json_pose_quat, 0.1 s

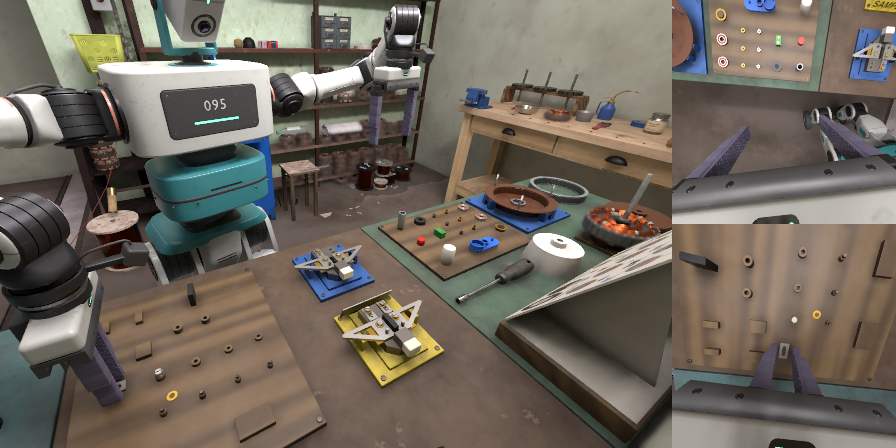R 434 -336 15, 0 0 -100, 97 -26 0, 26. L 315 401 219, 0 0 -100, 0 -100 0, 128. Base. Camera 832 -282 444, -62 59 -52, 68 74 2
{"right": {"position": [0.434, -0.336, 0.015], "rotation": [0.001, 0.794, 0.608, 0.001], "gripper": 0.026}, "left": {"position": [0.315, 0.401, 0.219], "rotation": [0.000, 1.000, 0.000, 0.000], "gripper": 0.128}, "base": [0.000, 0.000, 0.000]}

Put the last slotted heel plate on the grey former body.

{"right": {"position": [0.433, -0.336, 0.013], "rotation": [0.001, 0.794, 0.608, 0.002]}}
